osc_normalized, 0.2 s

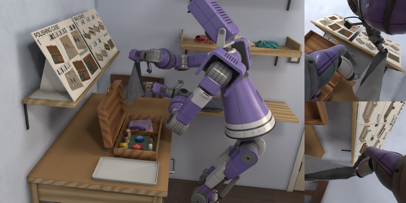R 598 -91 348, 37 -81 -46, 93 28 26, 0, tips 15 40 124, 16 54 125, 7 45 63, -10 43 56. L 497 -47 222, 93 -34 -16, -37 -81 -45, 17, tips 15 -24 124, 16 -70 125, 6 -43 74, -10 -40 66. Base. Camera -147 1474 826, 34 -85 -39, -92 -39 5

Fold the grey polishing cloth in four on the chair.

[0.000, 0.000, 0.000, 0.000, 0.000, 0.000, 1.00, 0.000, 0.000, 0.000, 0.000, 0.000, 0.000, 0.000, 0.000, 0.000, 0.000, 0.000, 0.000, 0.015, -0.043, 0.043, 0.019, -0.089, 0.121, 0.63, 0.000, 0.000, 0.000, 0.000, 0.000, 0.000, 0.000, 0.000, 0.000, 0.000, 0.000, 0.000, 0.000, 0.000, 0.000]
